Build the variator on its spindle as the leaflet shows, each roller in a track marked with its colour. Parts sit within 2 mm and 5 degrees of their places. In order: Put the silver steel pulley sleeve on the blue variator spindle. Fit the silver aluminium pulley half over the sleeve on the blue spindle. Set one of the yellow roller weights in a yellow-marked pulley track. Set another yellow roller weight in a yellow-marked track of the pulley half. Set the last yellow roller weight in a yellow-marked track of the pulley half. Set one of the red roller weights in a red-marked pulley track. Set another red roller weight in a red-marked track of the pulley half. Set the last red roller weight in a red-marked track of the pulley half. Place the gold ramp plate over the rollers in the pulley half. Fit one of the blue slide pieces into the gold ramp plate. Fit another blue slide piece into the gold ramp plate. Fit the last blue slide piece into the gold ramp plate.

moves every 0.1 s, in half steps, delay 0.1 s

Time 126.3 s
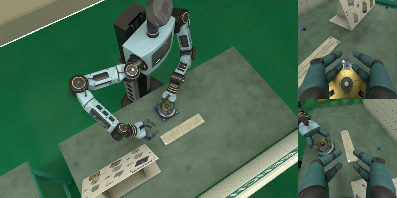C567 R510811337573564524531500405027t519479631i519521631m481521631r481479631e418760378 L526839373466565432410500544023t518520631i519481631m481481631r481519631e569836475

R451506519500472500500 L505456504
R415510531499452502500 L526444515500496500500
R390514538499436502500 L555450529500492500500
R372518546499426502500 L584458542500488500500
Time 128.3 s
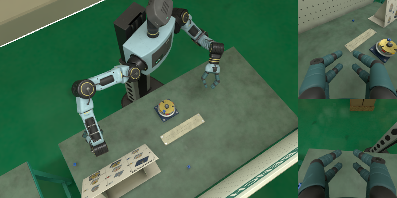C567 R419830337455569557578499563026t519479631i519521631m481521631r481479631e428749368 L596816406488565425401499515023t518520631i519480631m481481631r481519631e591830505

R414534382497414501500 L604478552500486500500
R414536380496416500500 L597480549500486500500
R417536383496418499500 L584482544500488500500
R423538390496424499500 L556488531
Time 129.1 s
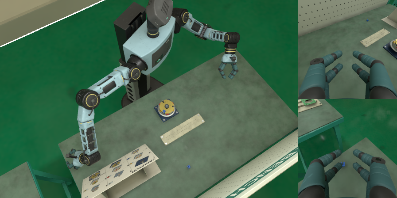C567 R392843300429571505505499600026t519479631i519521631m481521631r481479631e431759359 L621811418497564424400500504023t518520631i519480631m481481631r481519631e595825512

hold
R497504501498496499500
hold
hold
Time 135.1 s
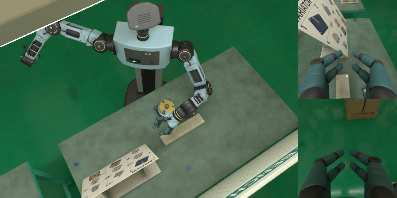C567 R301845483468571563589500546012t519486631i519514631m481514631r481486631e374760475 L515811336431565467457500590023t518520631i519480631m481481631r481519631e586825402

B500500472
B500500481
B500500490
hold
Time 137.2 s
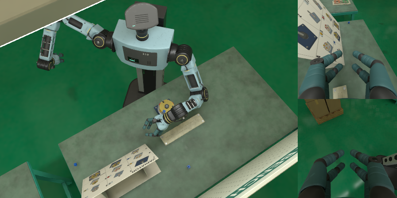C567 R353836470501571570600502497013t519486631i519514631m481514631r481486631e379753488 L503811335428565473465500594023t518520631i519480631m481481631r481519631e580825394

R635474416501536496500
R635476416501536498500
R635476416501536498500
R635476414499536497500
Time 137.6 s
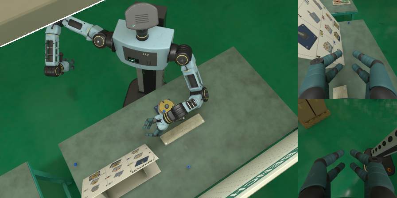C567 R375832455515571569597501477013t519485631i519514631m481514631r481486631e376759486 L503811335428564473465500594023t518520631i519480631m481481631r481519631e580825394

R635476414499536497500
R635476414499536497500
R635476414499536497500
R637474415500536496500
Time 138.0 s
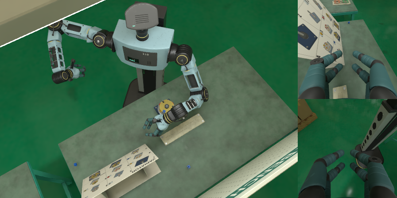C567 R397829441528571564591501459013t519486631i519514631m481514631r481486631e372768478 L503811335428564473465500594023t518520631i519480631m481481631r481519631e580825394

R637474415500536496500
R637474417501536496500
R635476416501536498500e506578403
R635476414499536497500
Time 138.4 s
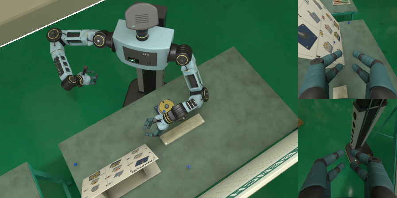C567 R419825426540571558582501443013t519486631i519514631m481514631r481486631e370782466 L503811335428565473465500594023t518520631i519480631m481481631r481519631e580825394

R637476415499536497500
R638478419499536497500
R636480423499534497500
R636486429499534497500
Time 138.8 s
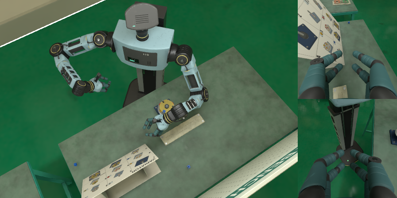C567 R441821412550571549569501428013t519486631i519514631m481514631r481486631e373794448 L503811335428565473465500594023t518520631i519480631m481481631r481519631e580826394

R636490436499534497500
R633496441499534497500
R633500448499532497500
R630506455499532497500e557520428
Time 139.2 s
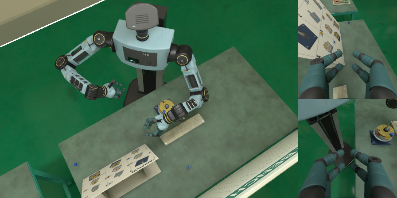C567 R464820400558571540555501417013t519486631i519514631m481514631r481486631e381801432 L503811335428565473465500594023t518520631i519480631m481481631r481519631e580826394

R628510461496530499500
R626514466496530499500
R622516469496528499500
R620520475498528499500
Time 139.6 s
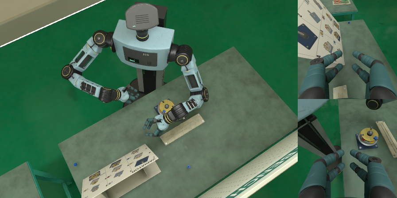C567 R485821392564571530541501409013t519485631i519514631m481514631r481486631e391804420 L503811335428564473465500594023t518520631i519480631m481481631r481519631e580825394

R618522480498526499500
R614524483499526497500
R613524487497526497500
R611526486496526499500
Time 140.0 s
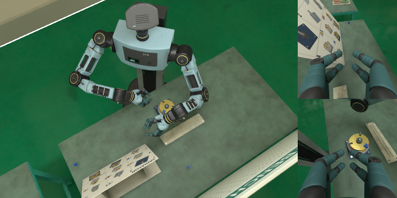C567 R504825388567571520528501404013t519485631i519514631m481514631r481486631e403807411 L503811335428564473465500594023t518520631i519480631m481481631r481519631e580825394

R610526488496524499500
R610526488498524499500
R608526489498524499500
R594522490498522499500e573502480
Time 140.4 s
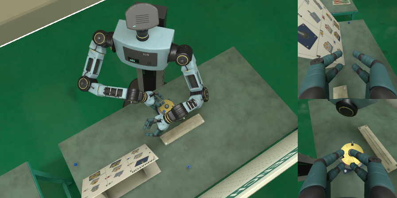C567 R523830385569571511515501401013t519485631i519514631m481514631r481486631e416810406 L503811335428564473465500594023t518520631i519480631m481481631r481519631e580825394

R576518494498516499500
R546510497498510499500
hold
hold
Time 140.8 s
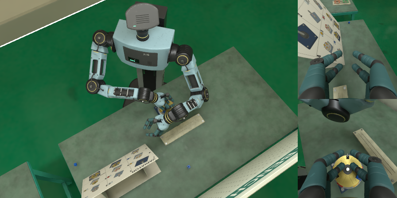C567 R537833383570571504505501400013t519486631i519514631m481514631r481486631e426810403 L504811335428564473465500594023t518520631i519480631m481481631r481519631e580825394

R499500502499502497500
hold
hold
R499498502
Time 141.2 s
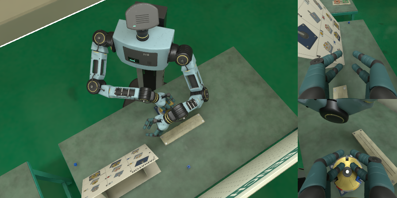C567 R538833383571571503504500400013t519486631i519514631m481514631r481486631e427810403 L503811335428564474465500594023t518520631i519480631m481481631r481519631e580825394

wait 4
R497500503
R495500502
hold
R497498503
hold
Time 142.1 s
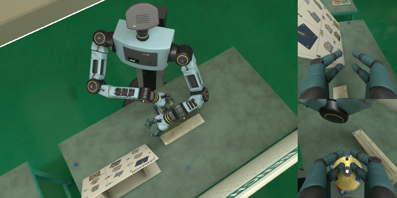C567 R537833383571571503504500400013t519486631i519514631m481514631r481486631e426810403 L503811335428564473465500594023t518520631i519480631m481481631r481519631e580825394

hold
R474496496500506500500t500495500i500505500m500505500r500495500 L517508490t500501500i500498500m500498500r500502500
R443492486500514500500t500493500i500507500m500507500r500493500 L536518474501498498500
R403486474499524497500t500494500 L564534452501496496500i500499500
R373482467499530497500 L585544437501494496500
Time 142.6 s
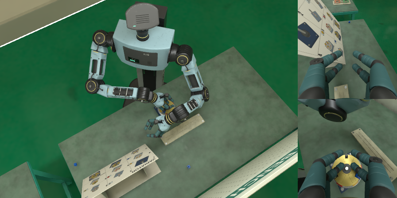C567 R534833382571571501501500400019t519482631i519517631m481517631r481483631e423810404 L506813333428564474465499594025t518520631i519479631m481480631r481520631e581825395

R354480461500536496500 L601552426500492496500
R348482461499538497500 L609556421500492494500
R348484461499538497500e385482573 L612558420500492494500
R350486461499536497500e393476578 L614558419502492494500
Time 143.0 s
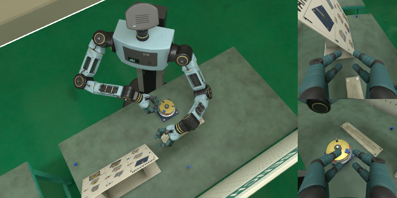C567 R512829376571569486482500402026t519479631i519521631m481521631r481479631e404811412 L521821321430566472462499592025t518521631i519479631m481479631r481521631e586824397

R354488461499536497500e403472580 L612558418502490494500
R358492463499534497500 L612558418500490494500
R361494464499534497500 L609558421500490494500
R363496465501534498500 L605558426500492494500
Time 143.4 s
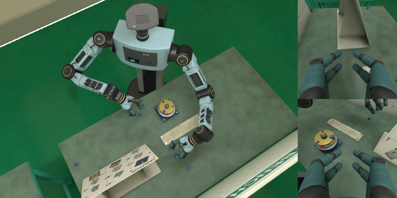C567 R488827369568567471462499408026t519479631i519521631m481521631r481479631e388807426 L540831307433568470458499591025t518521631i519479631m481479631r481521631e588821394

R368498464499532497500 L596558433500492494500
R371500466498532499500 L584556441500492494500
R375502467498530499500 L559552459
R377502468498530499500 L533546477
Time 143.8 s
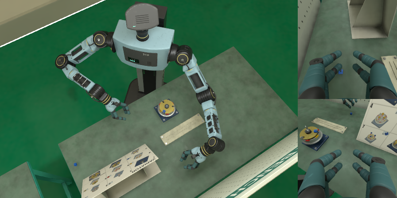C567 R466827362563566459445500416026t519479631i519521631m481521631r481479631e378802439 L556841295435569468455499589025t518521631i519479631m481479631r481521631e587816388

R381504470498530499500 L512532492
R384504471498530499500 L503516499
R395504473498528499500
R408504476498524499500
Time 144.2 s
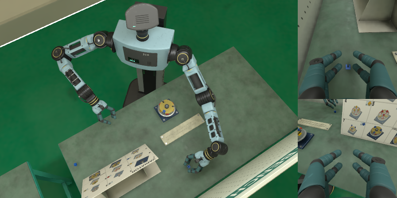C567 R445828356555565448432500427026t519479631i519521631m481521631r481479631e373796449 L560847292437570467454499589025t518521631i519479631m481479631r481521631e585814386

R437502486
R466502493498508499500
hold
hold
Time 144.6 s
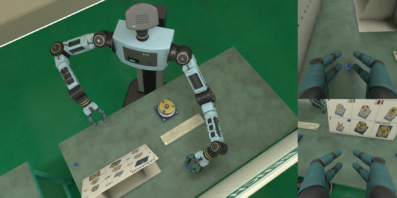C567 R433828353550564442425500434026t519479631i519521631m481521631r481479631e372794454 L560847292437570467453500588025t518521631i519479631m481479631r481521631e585814386

R501498503
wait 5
R501500503 L497498503
hold
hold
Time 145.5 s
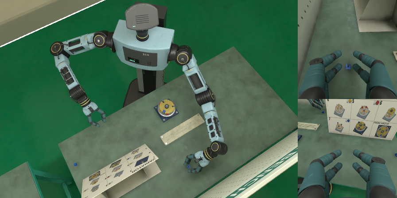C567 R433828353550564442424500435026t519479631i519521631m481521631r481479631e372794454 L560847292437570467453500588025t518521631i519479631m481479631r481521631e585814386

hold
R501498503 L499518504
L495536507501502498500
L495548507
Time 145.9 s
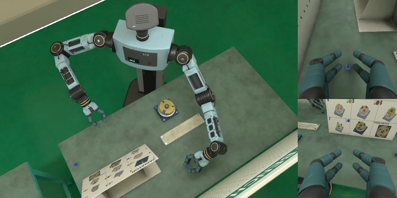C567 R433828353550564442424500435026t519479631i519521631m481521631r481479631e372794454 L560849292437570467453500588025t518521631i519479631m481479631r481521631e585815386

L498542506
L499528504
L499514502
hold
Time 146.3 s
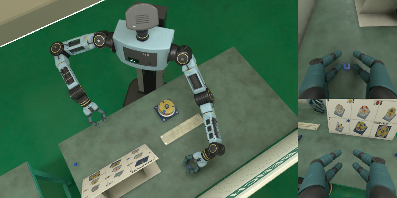C567 R433828353550564442424500435026t519479631i519521631m481521631r481479631e372794454 L559855292437571468454500589025t518521631i519479631m481479631r481521631e584816386

hold
hold
Lt500495500i500505500m500505500r500496500
hold
Li500505500m500505500r500496500
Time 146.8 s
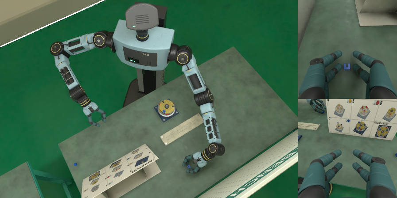C567 R433828353550564442424500435026t519479631i519521631m481521631r481479631e372794454 L559856292438571468454500589022t518519631i519481631m481480631r481520631e583816386

Lt500497500i500504500m500504500r500496500
Lt500499500i500501500m500502500r500499500
Lt500494498i500509497m500509497r500492497
L500496504t500499500i500501500m500501500r500498500
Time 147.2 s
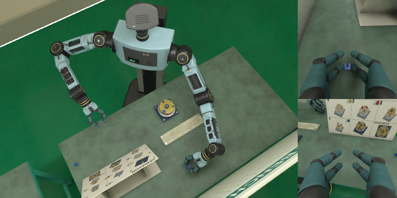C567 R433828353550564442424500435026t519479631i519521631m481521631r481479631e372794454 L559856292438571468454500589014t518515631i519485631m481485631r481516631e583816386

L499480508500502500500t500495498i500508497m500508497r500493498
L496464516500506500500t500493497i500512495m500515494r500486495
L486456542500520500500t500502501i500498501m500500501r500499501
L473456573500534500500t500504502m500499501r500499501
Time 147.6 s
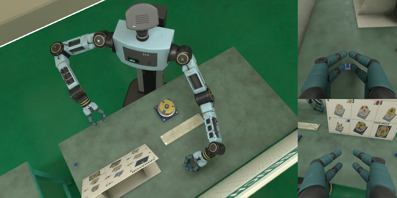C567 R433828353550564442424500435026t519479631i519521631m481521631r481479631e372794454 L559852294437571469456500590000t518509628i519494628m481487631r481515630e584816387

L462458606500548500500
L454460626501556503500r500498500
L451462638501562503500m500501499
L449464643502566501500r500498499
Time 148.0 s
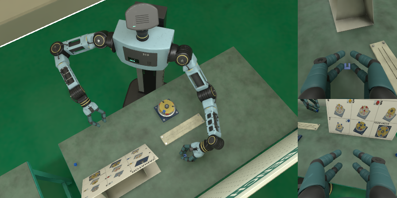C567 R433828353550564442424500435026t519479631i519521631m481521631r481479631e372794454 L553846310432571485480501598011t518514631i519487631m481485632r481515632e589819393

L448466645502568501500i500499500r500498499e528502537
L449466643504568501500m500502499e541484533
L448466645504568501500r500498499e551468529
L450466646504568501500e556454522
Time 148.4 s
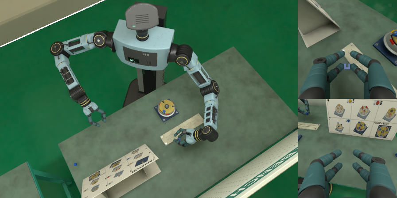C567 R433828353550564442424500435026t519479631i519521631m481521631r481479631e372794454 L544840334431572510516501599012t518514631i519486631m481485631r481515631e595820401

L450466646504568501500r500497499e549452517
L452466647506568502500m500503499e541454510
L451468644506566502500e532456502
L452472642506566502500e521464496
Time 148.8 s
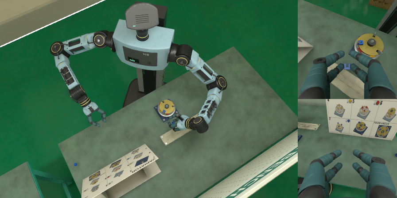C567 R433828353550564442424500435026t519479631i519521631m481521631r481479631e372793454 L536834358440572535551501586012t518514631i519486631m481485631r481514631e604812405

L454478637504562501500e510478491
L460484628503558503500m500504499e503482486
L467498603503548503500e498494488
L476510577503536503500
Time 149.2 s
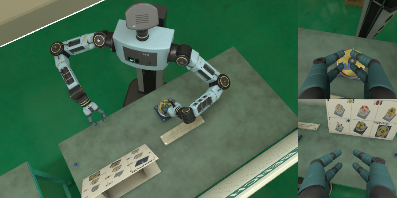C567 R433828353550564442424500435026t519479631i519521631m481521631r481479631e372794454 L529831381456572554577500563012t518514631i519486631m481485631r481514631e607807404

L486512546502522501500
Lm500504499
hold
hold
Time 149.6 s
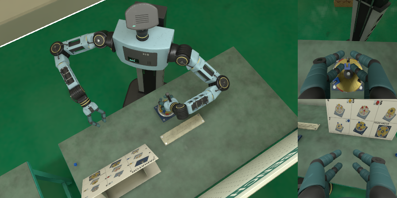C567 R433828353550564442424500435026t519479631i519521631m481521631r481479631e372794454 L527833388463571560585500553012t518514631i519486631m481485631r481514631e606807403

Lr500496499
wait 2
L493504517503496503500
L486510529507492505500m500505498
L488518530510492506500
L494522519512496507500
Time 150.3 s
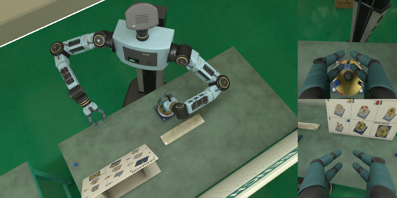C567 R433828353550564442424500435026t519479631i519521631m481521631r481479631e372794454 L526833390461570560584500555012t518514631i519486631m481485631r481514631e606808404

L500518511510498506500
L503512508
L502506505
hold
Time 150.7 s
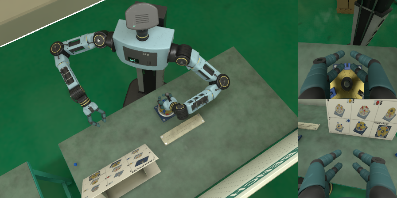C567 R433828353550564442424500435026t519479631i519521631m481521631r481479631e372794454 L525836393457564563583499556012t518514631i519486631m481486631r481515631e607808407

L501502503m500505499r500495499
hold
hold
L499500502
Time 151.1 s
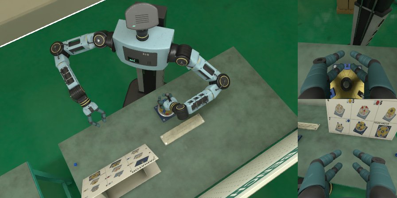C567 R433828353550564442424500435026t519479631i519521631m481521631r481479631e372794454 L525837393457564563583500556012t518514631i519486631m481486631r481514632e607808407

L499502502
L499504502
L499506502r500495498
L499506502498500499500
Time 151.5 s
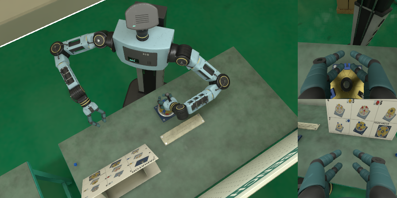C567 R433828353550564442424500435026t519479631i519521631m481521631r481479631e372794454 L525837393457564564583499556012t518514631i519486631m481486631r481514632e607809407

L499506502m500505498
L499506504496500499500
Lr500495498
L501502503
